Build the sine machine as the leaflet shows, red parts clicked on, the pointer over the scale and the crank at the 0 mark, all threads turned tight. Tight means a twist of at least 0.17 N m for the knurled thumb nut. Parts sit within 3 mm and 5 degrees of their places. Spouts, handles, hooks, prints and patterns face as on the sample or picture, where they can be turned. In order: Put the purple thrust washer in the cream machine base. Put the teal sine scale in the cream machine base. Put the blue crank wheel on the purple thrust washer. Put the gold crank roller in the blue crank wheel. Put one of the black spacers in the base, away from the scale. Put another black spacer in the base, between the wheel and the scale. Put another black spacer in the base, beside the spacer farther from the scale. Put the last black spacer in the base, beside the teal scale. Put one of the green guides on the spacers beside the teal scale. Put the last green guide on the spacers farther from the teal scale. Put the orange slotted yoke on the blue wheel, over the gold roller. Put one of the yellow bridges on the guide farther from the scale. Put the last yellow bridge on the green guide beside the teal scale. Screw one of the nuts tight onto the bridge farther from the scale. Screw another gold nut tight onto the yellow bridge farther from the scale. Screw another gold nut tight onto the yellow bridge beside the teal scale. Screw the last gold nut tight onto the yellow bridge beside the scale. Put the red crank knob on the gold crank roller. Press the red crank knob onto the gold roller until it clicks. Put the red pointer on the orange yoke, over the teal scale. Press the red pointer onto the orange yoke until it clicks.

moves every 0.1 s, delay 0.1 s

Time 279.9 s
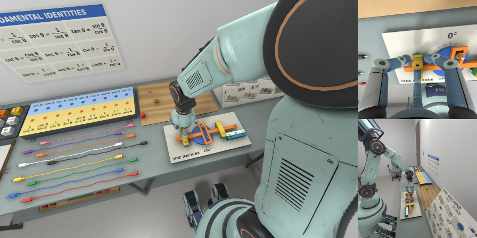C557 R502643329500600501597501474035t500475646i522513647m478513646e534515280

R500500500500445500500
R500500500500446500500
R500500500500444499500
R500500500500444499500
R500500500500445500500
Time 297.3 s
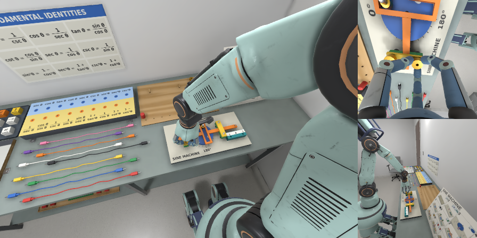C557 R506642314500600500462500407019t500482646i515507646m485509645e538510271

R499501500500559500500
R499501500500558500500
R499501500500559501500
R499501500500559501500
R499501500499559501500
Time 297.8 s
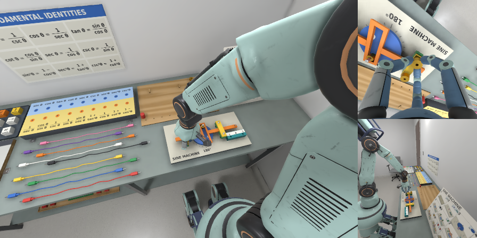C557 R506642314500600501402500481019t500482646i515507646m484509645e538510271

R499501500499559501500
R499501501500560500500i489496495m508495496
R499501501500558500500
R499501501500559501500
R499501501500559501500
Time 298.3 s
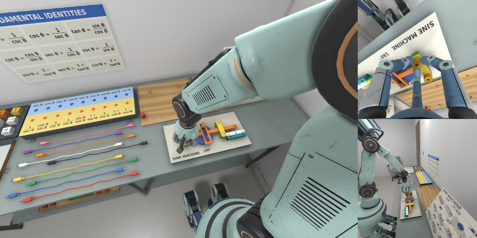C557 R506642315500600500440500580019t500482646i514508646m484508646e538511271

R499501501500558500500
R500501501500558500500
R500501501500559501500
R500501500500559501500t500509497i491495496m509495496
R500501500500559500500
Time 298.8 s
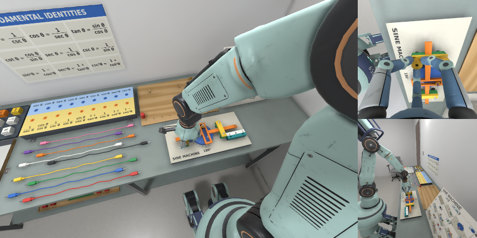C557 R506642315500600500554500584019t500482646i514508646m483508646e538511272

R500501500500559500500
R500501500500559500500
R500501500500559501500
R500501500500559500500
R500501500500559500500t500507497i490494495m509494496
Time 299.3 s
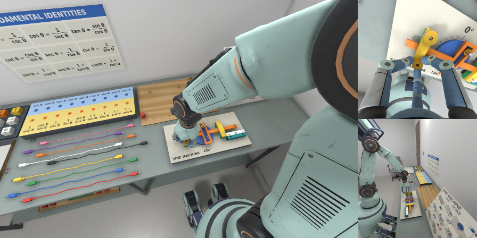C557 R506642315500600500600500500019t500483646i515509646m484509646e538511272

R500501500500555500500t500505497i492495496m507496497
R500501500500539500500t500502499i497498499m502498499
R500501500500521500500t500499500i501501500m499500500
R500501500500508500500t500497500i502502500m497501500
R500501500500502500500t500495500i504503500m495502500
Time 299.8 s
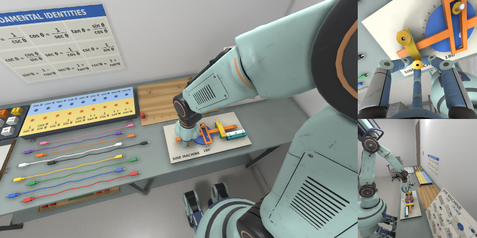C557 R506642315500600500576500435022t500482646i516509647m483510646e538511272

Rt500493500i506504500m494503500
Ri505503500m497502500
R500500500500496500500m499501501
R500500500500477500500
R500500500500456500500
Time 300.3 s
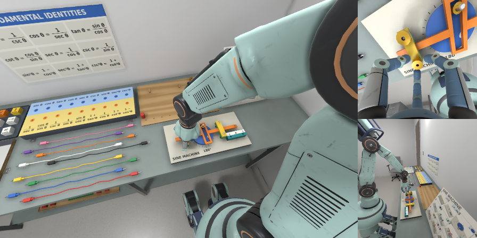C557 R506642315500600500580500439035t500475646i522513646m478512646e538511272

R500500500500447500500
R500500500500445500500
R500500500500445500500
R500500500500445500500
R500500500500445500500
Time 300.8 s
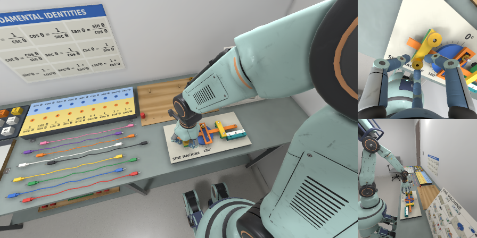C557 R506642315500600500594500534035t500474646i522513647m478512647e538511272

R500500500500445500500
R500500500500445500500
R500500500500444500500
R500500500500445500500
R500500500500445500500
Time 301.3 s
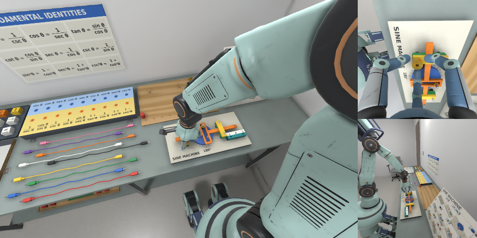C557 R506642314500600500518500598035t500474646i522513647m478512647e538511272

R499500500500445500500
R499500500500444500500
R500500500500445500500
R500500500500445500500
R500500500501446500500
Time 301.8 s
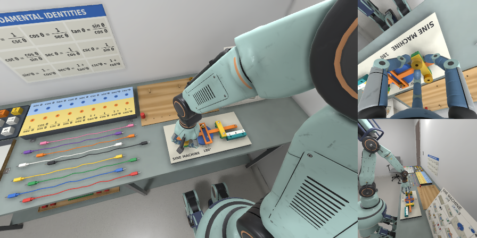C557 R506642314500600500424500566035t500474646i522513647m478512647e538511272

R500500500501445500500
R500500500500445499500
R500500500500445499500
R500500500500445500500
R500500500500445500500
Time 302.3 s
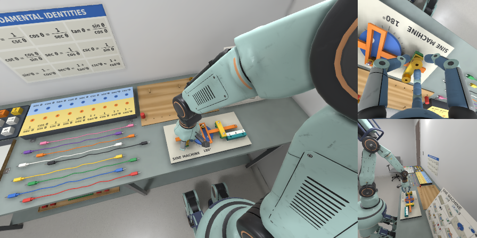C557 R506642314500600500409500459035t500474646i522513647m478512647e538511272

R500500500500445500500
R500500500501445500500
R500500500501444500500
R500500500500445499500t500504500i496498500m505498500
R500500500500445499500
